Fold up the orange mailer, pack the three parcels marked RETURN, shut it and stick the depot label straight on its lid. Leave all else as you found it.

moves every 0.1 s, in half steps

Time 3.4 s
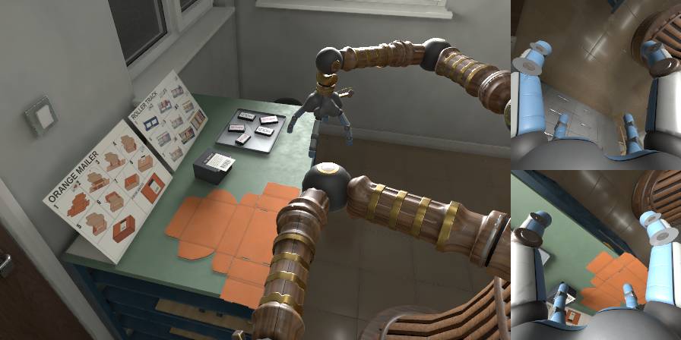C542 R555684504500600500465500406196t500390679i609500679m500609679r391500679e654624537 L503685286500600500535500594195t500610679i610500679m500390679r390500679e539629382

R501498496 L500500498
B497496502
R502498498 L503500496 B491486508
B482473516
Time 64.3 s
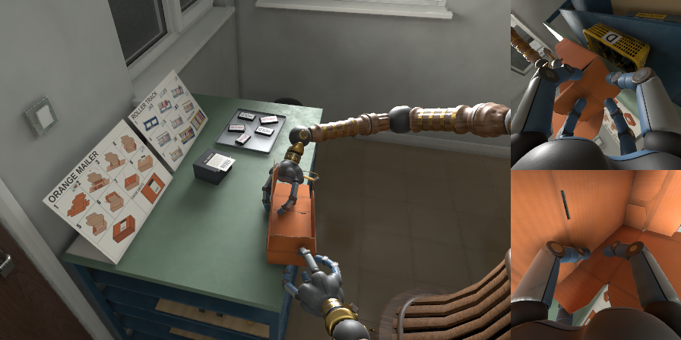C542 R514728455466556424430431481040t500473677i531500679m499532679r468500679e640687533 L533722393475536590519593468061t500540679i548501681m501459679r461500679e583637250

L494504509501506494500i500494501e461460538
L494502509501506494500i499495500e458454546
L492502511502512490500i498495500e441430575
L490504512503518484500i497495499m500501500e436428591
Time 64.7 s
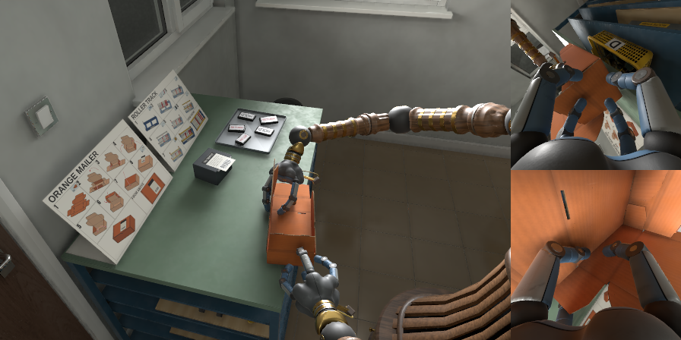C542 R514728455466556424430431481040t500473676i531500679m499532679r468500679e640687533 L533723394486535592521592468061t500540679i546500681m500459679r461500679e573623262

L490506512501520482500i496495499e448452582
L492508511501520482500i495495499e458478570
L492514509499516484500i493496498e466494557
L495518507496512485500i492497498e472506548
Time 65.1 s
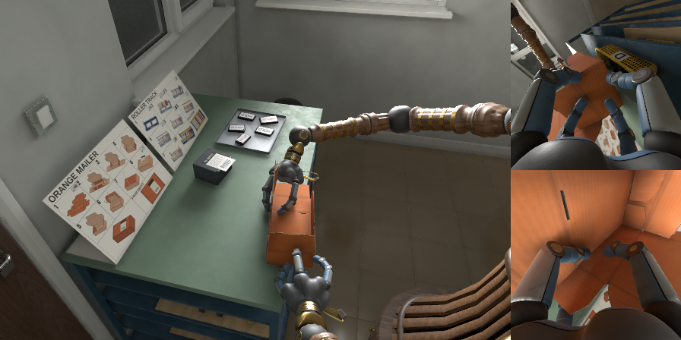C542 R514728455466556425430431481040t500473677i531500679m499532679r468500679e640687533 L532724395504535594529590466059t500540679i546496681m501461678r461500679e564616276

L499514508496506489500i492499497
Li490501497
Li489502497
Li489503496m499496502
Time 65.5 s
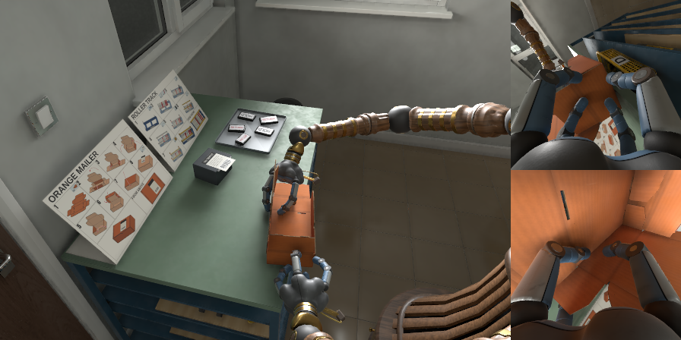C542 R514728455466556425430431481040t500473677i531500679m499532679r468500679e640687533 L532725395507535594531588465057t500540679i544496680m500464677r461500679e563616279

L497504508i489503496m500495503
R503510496498504500500 L491504507498502502500i488503496m500494503
R505510497498508500500e506506501 L485504506498504502500i487503496m500493504e491508515
R505510497498508500500e510506502 L485502506496506499500i500501500m498492503e492510513
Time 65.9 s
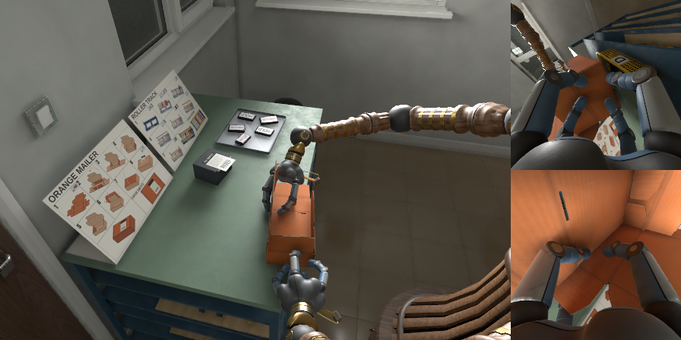C542 R514728455464556426429432483039t500473676i531500679m500532679r468500679e641687534 L531726395508535593530589464056t500540679i534500677m503464677r461500679e562617280

R505510497498508500500e508510499 L485502506496506499500i505500502m496491504e490510512
R505512497496510499500e509510497 L483502505498506500500i507500502m495491504e491510515
R503512496496510497500e509510497 L483500503498504500500m495490504e492512513
R503512496498510498500 L481500503498504502500m495490503e492512513
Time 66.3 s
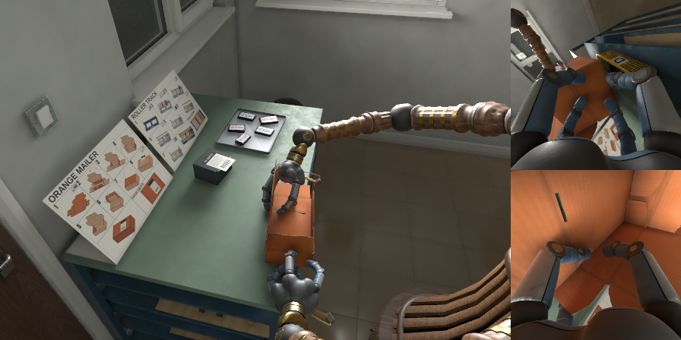C542 R514728456460557428427433488039t500474676i531500679m500532679r468501679e642686535 L528726394514536592528588462058t500540679i539500679m501462679r461500679e561618281

R505512497498510500500 L481500503498506502500m495490503e492514513
R505512497498510500500 L483498503500506500500e492516513
R503512496498508498500 L483500503500504500500e492516513
R503512496498506500500 L483500503498504500500e492518511
